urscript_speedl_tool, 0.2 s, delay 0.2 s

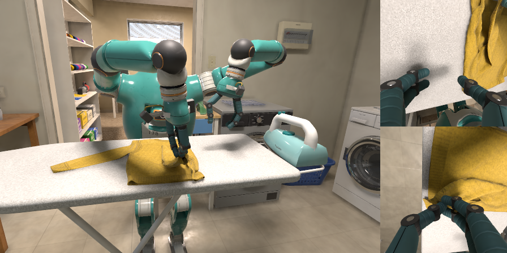R -19 214 511, 10 98 19, -40 -13 91, 0, tips 0 -3 144, 12 4 147, -12 3 146. L 106 180 693, -24 97 -4, -96 -24 -15, 50, tips 0 34 145, 12 -33 147, -12 -33 147. Camera 1165, 1 28 96, 100 -2 0

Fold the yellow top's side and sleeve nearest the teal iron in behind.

speedl(in_tool([-0.003, -0.020, 0.045, 0.03, 0.02, 0.10]), a=5) # right
rq_move(255) # right
set_thumb([0.000, 0.000, 0.000]) # right
set_index([0.000, 0.000, 0.000]) # right
set_middle([0.000, 0.000, 0.000]) # right
speedl(in_tool([0.000, 0.000, 0.000, 0.00, 0.00, 0.00]), a=5) # left
rq_move(153) # left
set_thumb([0.000, 0.000, 0.000]) # left
set_index([0.000, 0.000, 0.000]) # left
set_middle([0.000, 0.000, 0.000]) # left
